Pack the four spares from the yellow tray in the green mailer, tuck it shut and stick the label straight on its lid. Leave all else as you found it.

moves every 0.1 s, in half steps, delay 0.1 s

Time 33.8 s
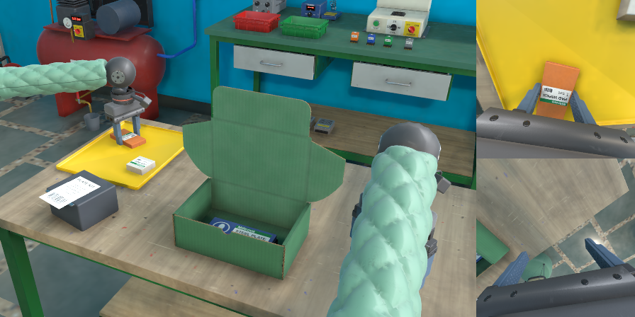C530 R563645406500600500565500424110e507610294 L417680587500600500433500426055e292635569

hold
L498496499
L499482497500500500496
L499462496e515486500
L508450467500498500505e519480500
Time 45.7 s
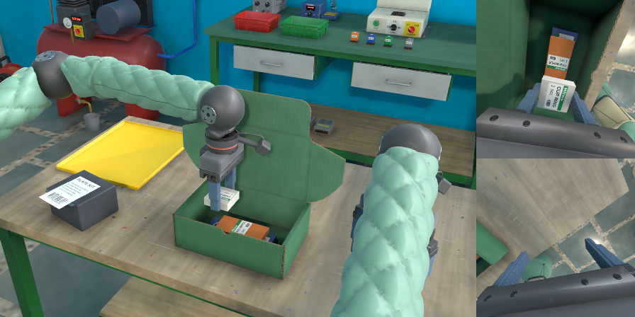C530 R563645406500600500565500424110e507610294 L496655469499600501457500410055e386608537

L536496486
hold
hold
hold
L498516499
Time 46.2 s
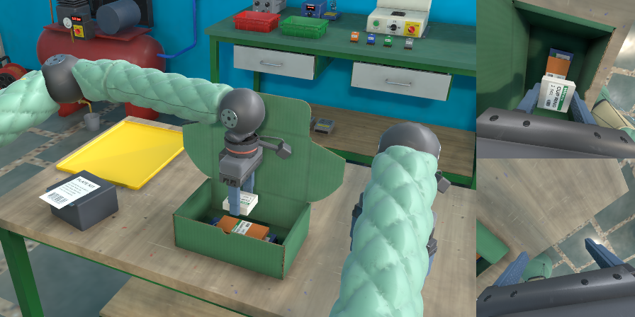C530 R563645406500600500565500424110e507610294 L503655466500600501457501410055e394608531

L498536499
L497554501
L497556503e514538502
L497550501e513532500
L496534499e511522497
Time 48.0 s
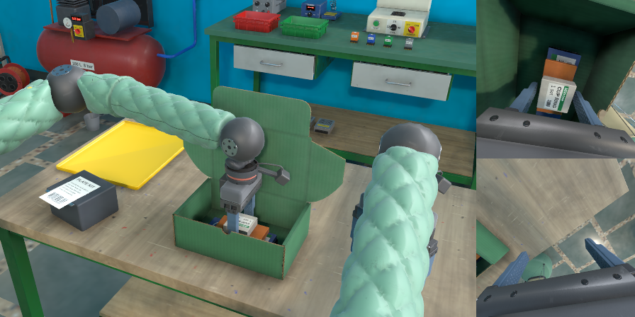C530 R563645406500600500565500424110e507610294 L503670466500600501458501409069e395615532

hold
hold
R494488519501482498460 L497474501
R491478541503462499460 L492452504499500497467
R488466565505442497460 L471436514495502490500
R486460579506428495500e518480571 L441436528493500483500e436490549
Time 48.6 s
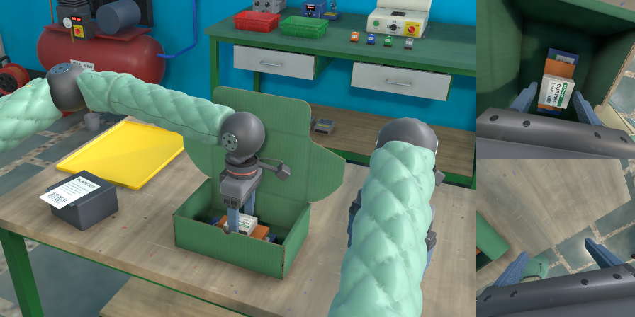C530 R563643410500600501575500433110e508609297 L503666466501600501458501409069e395613533

R485456589508420496500e517478579 L415442545489500476500e398500577
R483454593507418498460e518482583 L395450553484500470500e373516590
R485456594509416499464e519488588 L387456559483500467500e355532595
R484456591509418499500e516490591 L389456560484500470500e357536583
R485458588508416500500e514492595 L394450563487500473500e357534569
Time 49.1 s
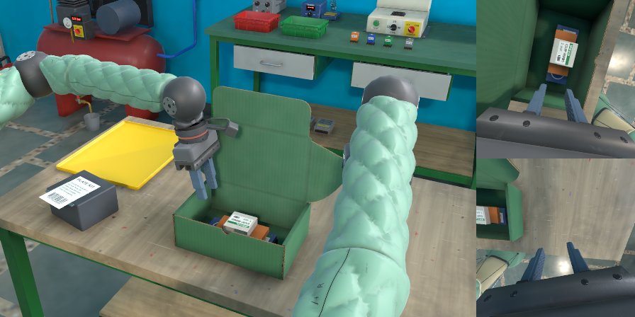C530 R559633432499600507600501496035e511603314 L482652477522597490458501409036e366613552

R485456589508416502500e514494603 L401444570488502477500e361532555
R483454589508416502500e512494610 L421436578488502477500e376530543
R483456589508416502500e508496616 L447432584487500475500e391534533
R482458584506420502500e504496616 L480434584486500472500e418540522
R484464579505424504500e499496617 L503434583485500468500e436544518
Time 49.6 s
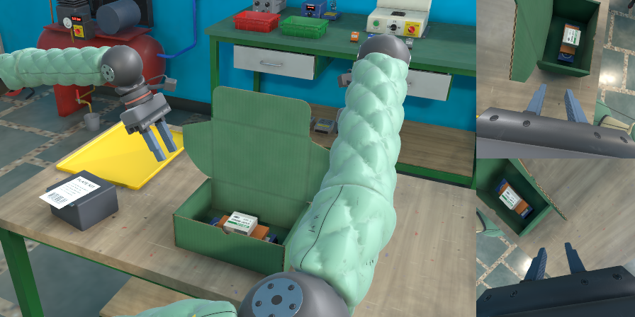C530 R556622455491599510577501564036e513600336 L461638495543588480458501409036e330619565

R488470557503444503500 L518452564486500471500
R491480535504466501500 L517466541490500478500
R494488513502482501500 L512482516495500488500
L504490501
R499496496
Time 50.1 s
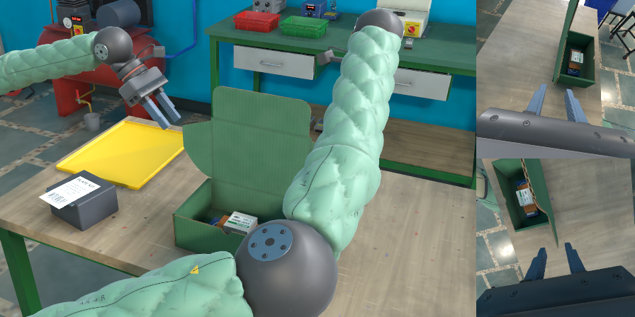C530 R553617469484598507542500591036e512599353 L464628510561575472458500409036e319627568

hold
hold
hold
hold
hold
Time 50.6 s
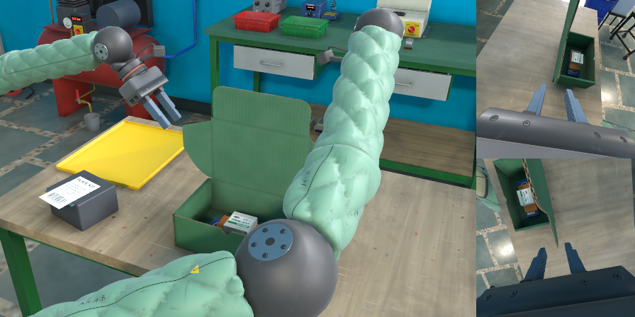C530 R553617469484598507542500591036e512599353 L464628510561574472458501409036e319627568

R497494497 L499498496
R495494494 L502498494
R497494497
hold
hold
hold
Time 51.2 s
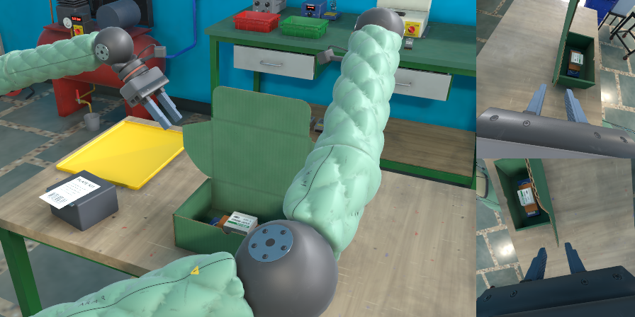C530 R553616468484598507542500591036e512599353 L464628509561575472458501409036e320627568

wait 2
L497496501 B499499501
B499498501
L497498501 B499497502
R497496497500502500500 L500498500500502500500 B499497502
R498498499 L501498503 B499496502
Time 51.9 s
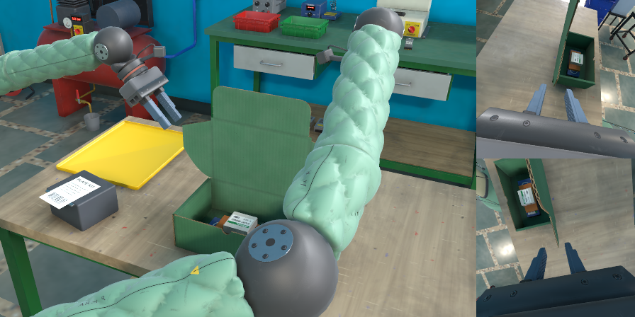C530 R553616468484598507541500591036e513599352 L464628509561574473458501409036e319627567

L499496502 B499496502
L499496502 B498495503
R498498499500502500500 L499496504500502500500 B498494503
R496496499 L499496504 B498494503
R498496499 L501498504 B497494504
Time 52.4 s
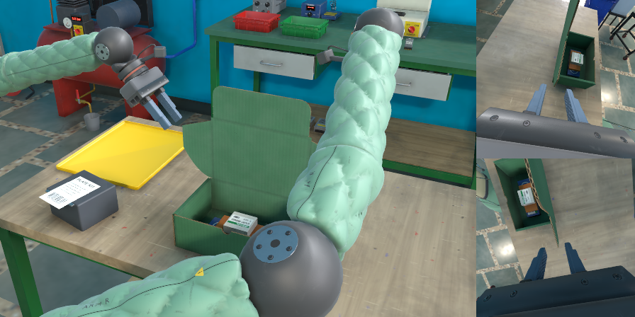C530 R553616468484598507542500591036e514599352 L464628509561575472458501409036e319627565

R497498501500502500500 L503498505500502500500 B497493505
L500496506 B497492505
R498496499 L501496504501502498500 B497492505
R500498500500502500500 L502498507 B497491505
R497496501 L501496509500502500500 B497490505
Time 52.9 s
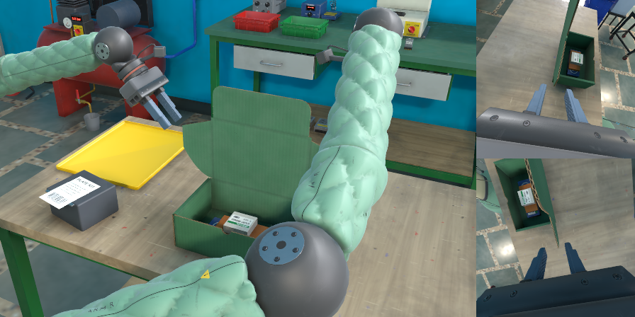C530 R553616468484598507542500591036e515599351 L464628509561574472458501409036e317628561

R497496501501504498500 L501496509 B496490506
L502498507500502500500 B496490506
R496496499500502500500 L500498508500504500500 B496489506
R497496501500502500500 L501496509 B496489506
L505498510500502500500 B495488507
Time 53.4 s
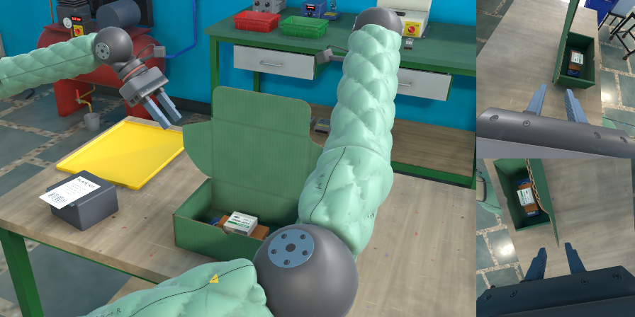C530 R553616468485599507542500591036e518598350 L464628509561574472458501409036e316629556

R499498502500504500500 L503498509500502500500 B495488507
L501498509500504500500e508504500 B495487508
R497496501502504501500 L503496511e508504500 B496487508
R497496501 L503496511500502500500 B495487508
R499498502500504500500 L505498512500504500500 B495486508
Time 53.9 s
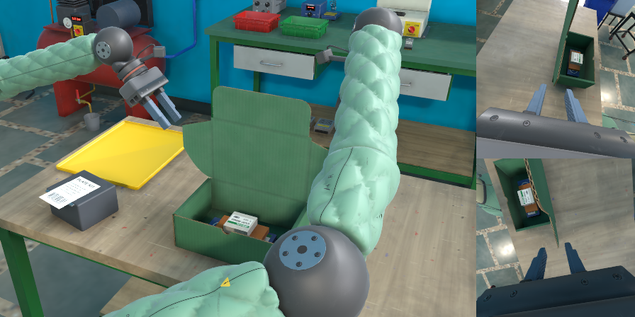C530 R553616468484598507542500591036e521598349 L464628509561574472458500409036e314629549

R497498501 L503496511 B495486508
R497496501500504500500 L503496511501504498500 B495485509
L503498511 B494485509
R497496501500504500500 L504498514500504500500 B494485509
R497496501500504500500 L504496514 B494485509
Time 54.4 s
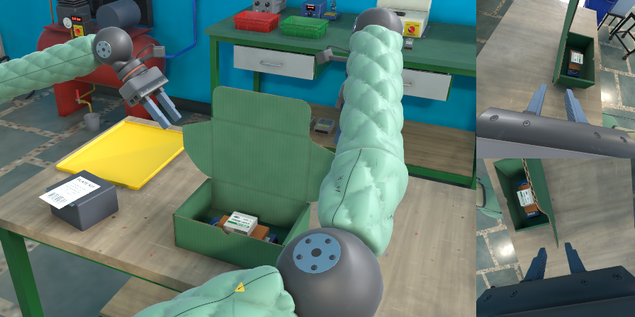C530 R553616469484598507542500591036e524598348 L464628509561574472458501409036e313630541

R497496503500504500500 L504496514500504500500 B494484509
R497498501500504500500 L504498514 B494483509
R500496500 L504496514500504500500 B494484509
R499498502500504500500 L504496514500504500500 B494483510
R497496503 L504496514500504500500 B494483510
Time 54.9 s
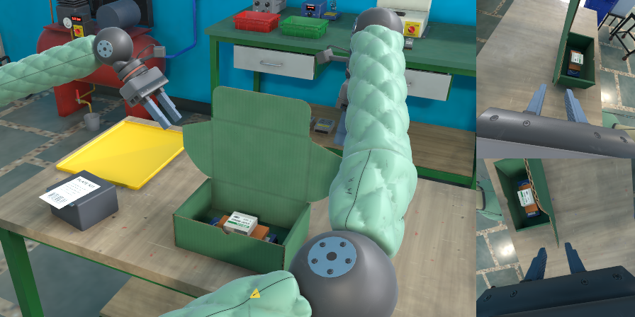C530 R553616468484598507542500591036e528598347 L464628509561574472458500409036e312631532

R497496503501504498500e495500522 L504498514500504500500 B494483510
R497496501501504498500e494500519 L504498514 B494483510
R496496501500504500500e495502522 L504496514502504501500 B494483510
R497498501500504500500 L504496514502504501500 B494483510
R499498504500504500500 L506498514500504500500 B493483511
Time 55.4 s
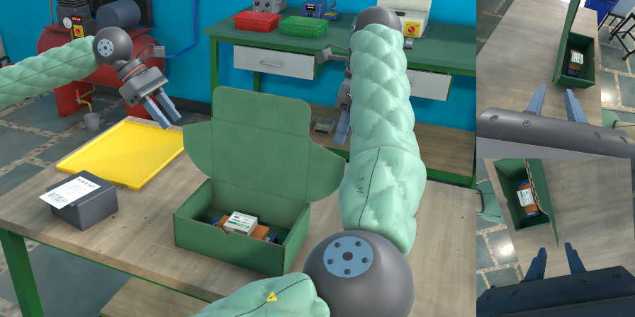C530 R553616468484599507542500591036e532597346 L464628510561574472458500409036e312632523

R499500502500504500500 L505500516500504500500 B493482511
R497498501500504500500 L503496516501504498500 B493482510
R497496501502504501500 L504496514501504498500 B494482510
R499496502502504501500 L504496514500504500500 B494483510
R499498504500504500500 L506496514500504500500 B494482511
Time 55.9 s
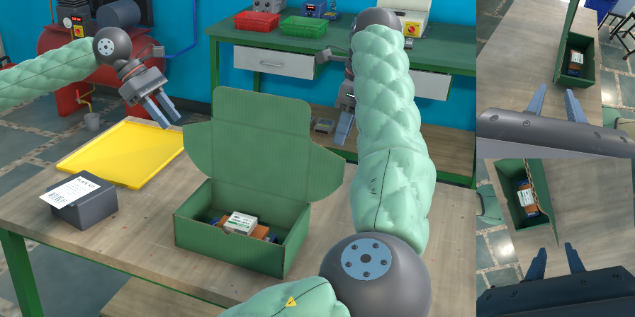C530 R553616469484598507542500591036e536597345 L464628510561574472458501409036e313633513

R497498501500504500500 L506496514500504500500e523502501 B493482511
R497496501500504500500 L503498516500504500500 B493482511
R500496500500504500500 L504496514500504500500 B493483510
R497496501500504500500 L504496514500504500500 B494483510
R497498501500504500500 L503498516500504500500 B494483510
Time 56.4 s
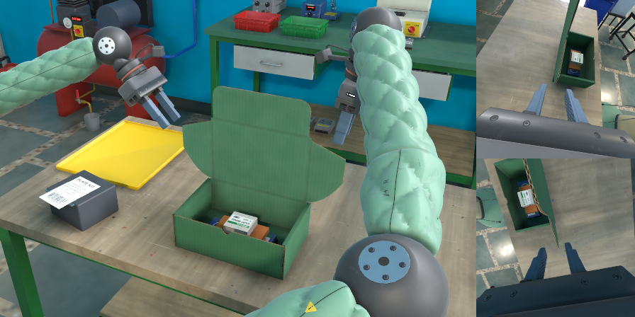C530 R552616469484598507541500591036e540597344 L463628510561574472458500409036e314633504

R499498502500504500500 L503498516 B494483510
R499496502500504500500 L506498514500504500500 B494483510
R497496501500504500500 L505496512 B494483510
R497496501501504498500 L504496514502504501500 B493483510
R500498500501504498500 L505496512502504501500 B494483509
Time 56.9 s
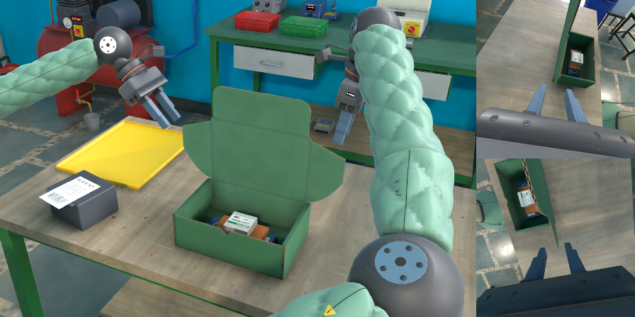C530 R552616469484598507541500591036e544597344 L463628510561574472458500409036e316634495

R498496499500504500500 L505496512500504500500 B494484509
R499498502500504500500 L504498514500504500500 B494484510
R499498504500504500500 L504498514 B494485509
R495494503500504500500 L502496513501504498500 B494484509
R497496501500504500500 L505496512 B495485509
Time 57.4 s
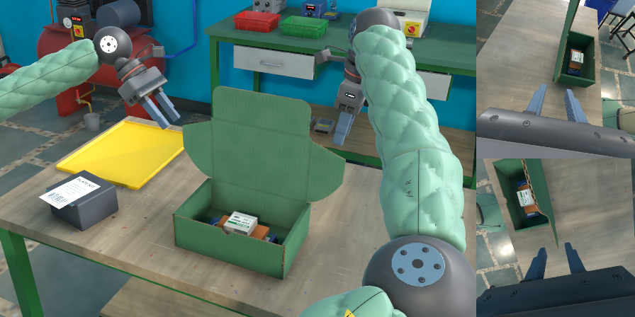C530 R552616469485599507542500591036e548597343 L463628510561575472458500409036e319634486

R498496499500504500500 L505496512500504500500e525500501 B495485509
R499498502 L505498512 B495485508
R497498501500502500500 L503498511500502500500 B494485509
R498498499502504501500 L503496509500504500500 B495486509
R498494499 L501494511 B495487508
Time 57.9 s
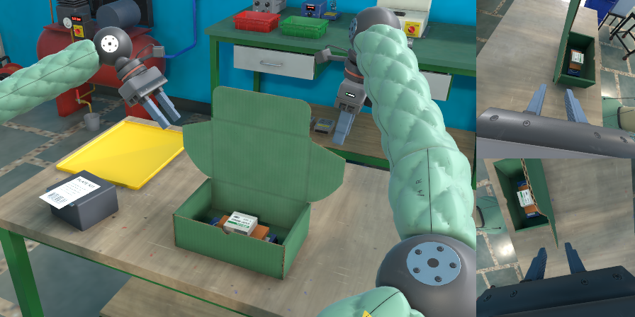C530 R552616469484599507541500591036e552597343 L463628510561574472458500409036e321633478

R497496501500504500500 L503496509500502500500 B495488507
R497498503 L503498511500502500500 B495487507
R497496501500502500500 L503496509 B496488507
R500496500500502500500 L503498509502504501500 B496488507
R498498499 L501498509 B496489507
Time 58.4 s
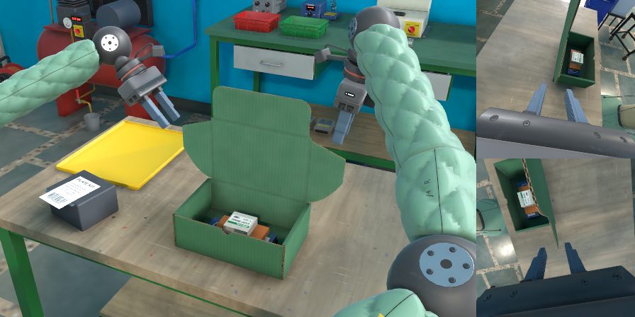C530 R552616469484598507541500591036e555597343 L463628510561574472458500409036e324633472

R496496499500502500500 L502496507 B496490506
R496496501500504500500 L500496506501502498500 B496490506
L502496507 B496490505
L502498507500502500500 B497491505
R501498498502502501500 L503498505 B497492505
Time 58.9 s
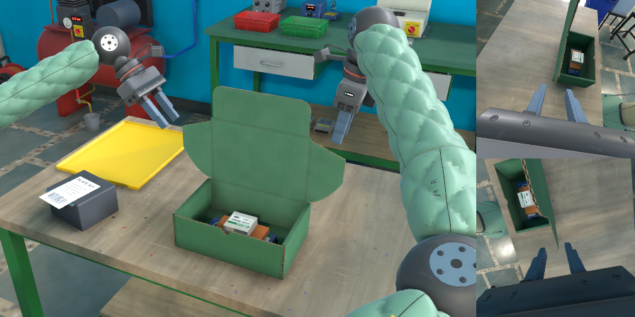C530 R552616469484598507542501591036e557597343 L463628510561574473458501409036e327633466

R500498500 L500498506500502500500 B497492505
R498496499500502500500 L501496504 B497492505
L501496503500502500500 B497493504
R498496499 L501498504 B498494504
R498498499501502498500 L499498504500502500500 B498494503
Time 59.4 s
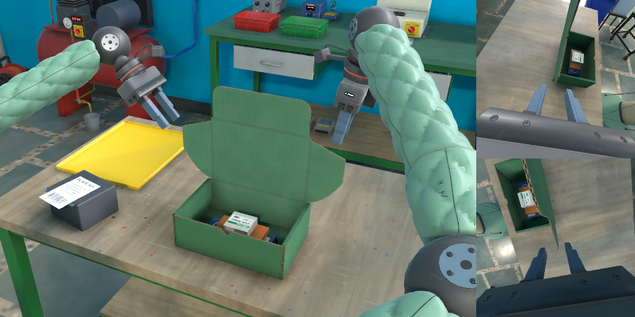C530 R552616469484598507541500591036e559597343 L463628510561574473458501409036e329633462

R497498501 L499496504 B498495503
R498498499500502500500 L501496503 B498495503
Re487504523 B499496503
L500498500 B499496502
L500498500500502500500
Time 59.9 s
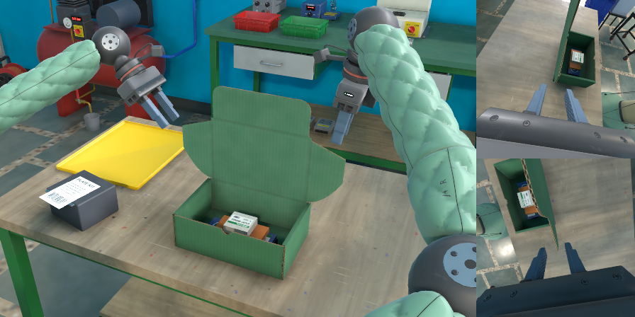C530 R552616470484598507542500591036e560596343 L463628510561574473458501409036e330633460

B499498501
L498496499
B499498501
R499496497
hold
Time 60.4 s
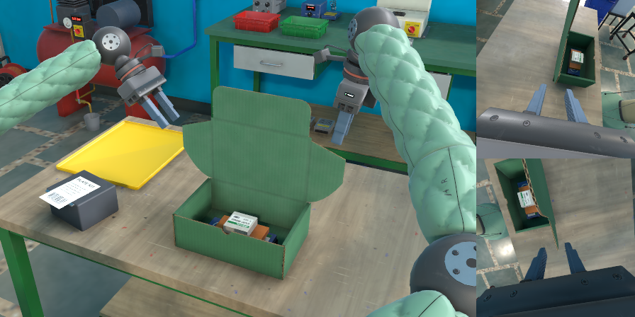C530 R552616469484598507541500591036e561596342 L463628510561574472458500409036e331633459

hold
hold
R497516497 L509510490
R495536496 L524522482
R495556496 L536536478
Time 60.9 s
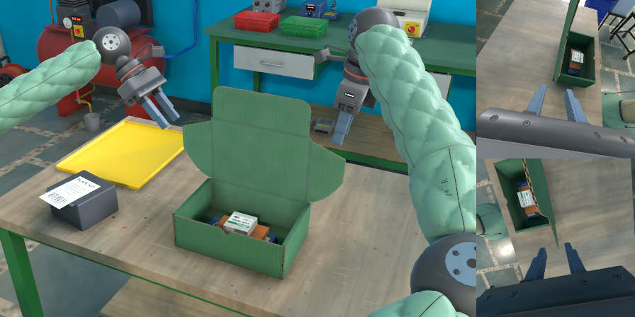C530 R552617469484598507541500591036e561596342 L463628510561574472458500409036e331633459

R494562498e508536513 L540540479500498500500
R494552498e505528512 L531534482
R494532498e500520515 L519520487
R492512498
L499500496
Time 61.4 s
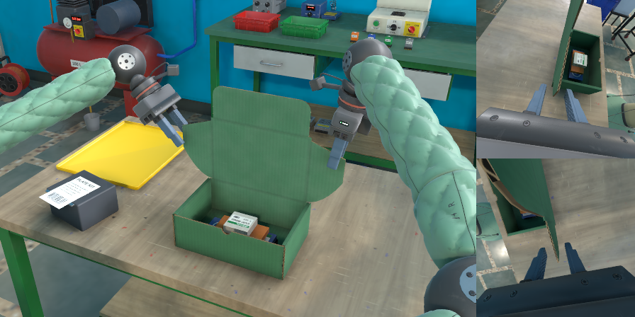C530 R551631469484598507541500591036e565602340 L472638505561574473459500409036e334638460

hold
R499496497500500500464 L498496499500500500464
L498496499
hold
hold
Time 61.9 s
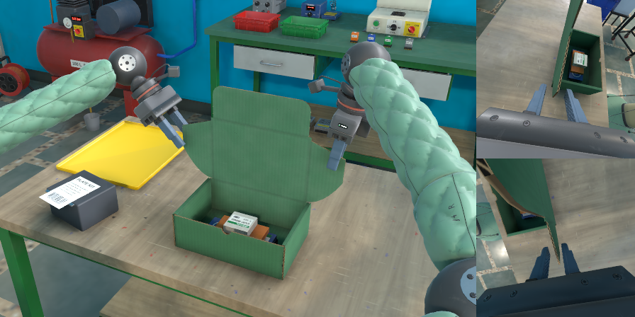C530 R551632469484598507541500591013e565602340 L472638505561574473459500409035e335638460

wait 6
L496494499
hold
hold
R494496492500514500500 L494494492498486499500
R490496486500530500500 L491494482498470499500
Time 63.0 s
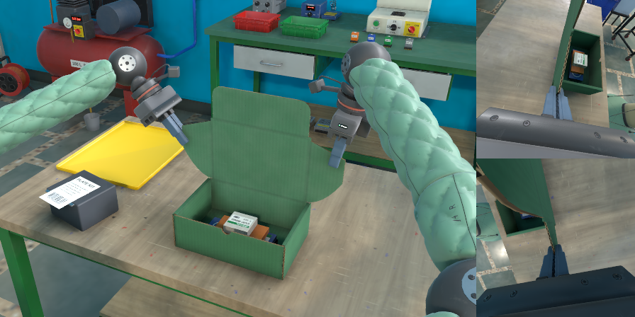C530 R551632469484598507542500591002e565602340 L472638505561574473459501409002e334638460

R483496480500548500500 L489494469500452500500e447492494
R478496476500560500500 L490494463500438500500e442480490
R474496475500570500500e500486485 L494494458500430500500e447466488
R472498477500572500500e497484489 L499496456498428499500e466460487
R470496482500572500500e493480496 L507494458498430499500e490452493
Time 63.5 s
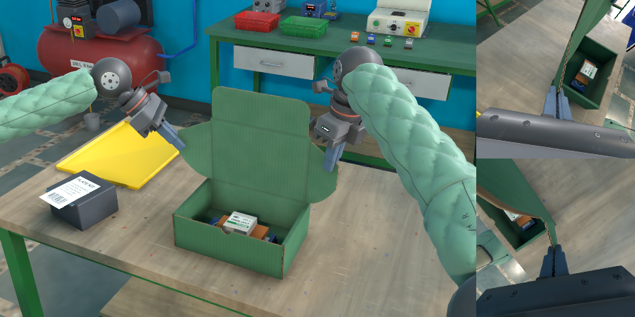C530 R547632465489598514576499565002e568600332 L470638498567574502502501400002e319634457

R469498484500574500500e491480501 L511496457500428500500e510450495
R468498488500572500500e487480507 L517498459500430500500e534452498
R468498490502570501500e485478508 L520498462501432498500e552454502
R466500494506568500500e484478510 L522500463503432497500
R466500494509566499500e484480510 L523500465506434495500
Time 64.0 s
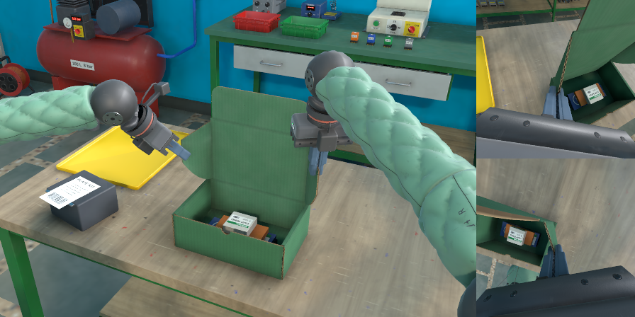C530 R539632461499598519600499506002e567592328 L473638489554573542561501421002e320619455

R467504492513562498500e488482505 L523504467509440492500
R469506490518552497500e494486498 L520508471514450490500
R472514481528536492500e507494477 L510514469524466484500
R477520472535520488500e519504460 L499522470531482482500
R481528467541508483500 L489528474538492480500
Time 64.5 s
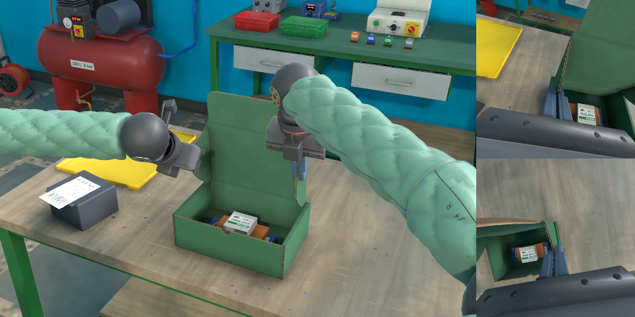C530 R532634459513595529591500459002e566586323 L478640481532563570591500458002e335611455

R483530467539502483500 L488530477539498483500
R485536468539498481500 L487536481541500483500
R488536471538496480500 L486536483539502483500
R488530477530496484500e520526477 L490530486533502487500e500540508
R490522484520498489518e511518491 L492522491521502492500e504528508
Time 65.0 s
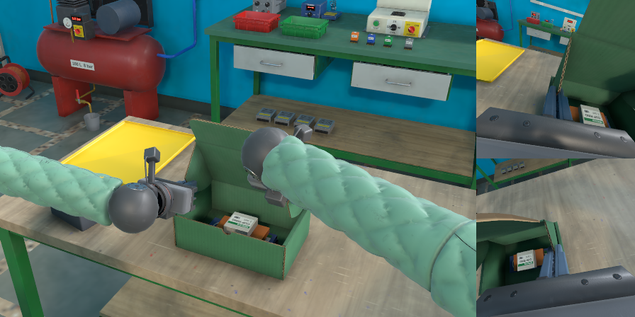C530 R528642451528574561591500458002e574591308 L476649476539528588591499459002e333620457

R493510489510498495500 L494510494510502495500e503518503
L494502498503500499500
R496498499497500501500
R498496499
hold
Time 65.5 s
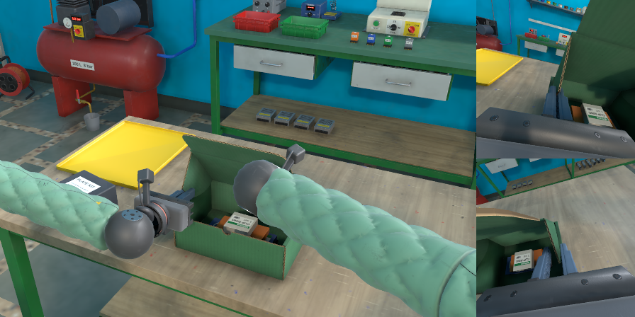C530 R527645449531566568591500459020e576593305 L476652475541517590591500458002e333623457

hold
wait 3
R496498501
R495498503
hold
hold
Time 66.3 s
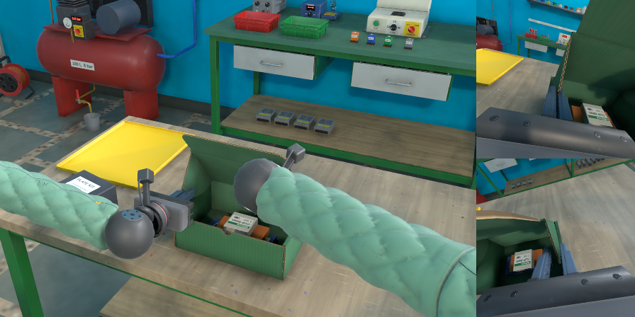C530 R527646450530567568591500459020e576593305 L476652475541517590591500458002e333623457

hold
R491480482
R485460468498498499500
R492440464493486496500e501484471
R510430476485474493500
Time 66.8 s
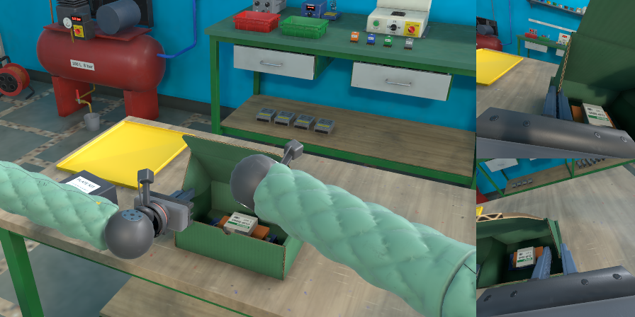C530 R526641446530568568592499460020e576592303 L476652475541517590591500458002e333623457

R534434498476460490500
R550444520468448488500
R557450532466442487540
R549450536464440487540 L496500499
R539448542462436486540e488516580
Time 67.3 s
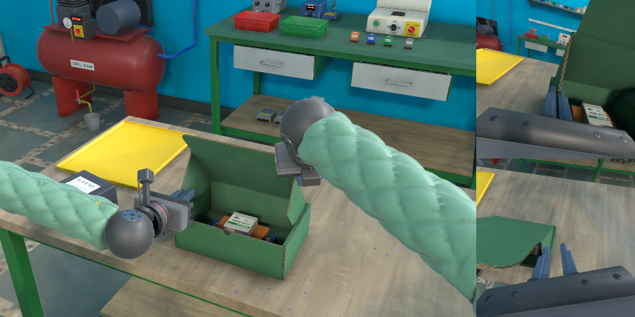C530 R536626449511581558599486501030e576590298 L476652474541517590591500459002e333623457

R507452550461430484539e473508613
R476462557457428482500
R439470554455424482500
R417484543457426482500e424480644
R411492531457426482500e415474633
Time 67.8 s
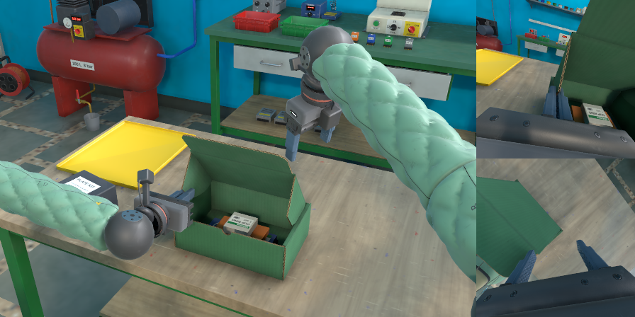C530 R533617462495597525575487565079e567589323 L476652474541517590591501458002e333623457

R416500520461434486500e414474614
R437512499469454492500
R459526483475476499500
R480536471477492505500
R486542471476498511500
